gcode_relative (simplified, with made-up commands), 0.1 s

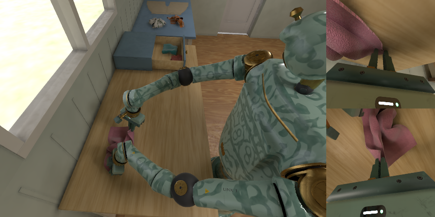R 590 -94 115, 15 11 -98, 90 -42 9, 3. L 667 89 18, 48 11 -87, -25 97 -1, 15. Base. Camera 407 328 813, 4 -63 -77, -100 -8 2

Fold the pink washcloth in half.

T1 G91 G1 X0.0 Y0.0 Z0.0 A0.0 B0.0 C0.0 S2.3
T2 G91 G1 X0.7 Y-1.7 Z-0.1 A0.0 B-0.3 C0.0 S9.1
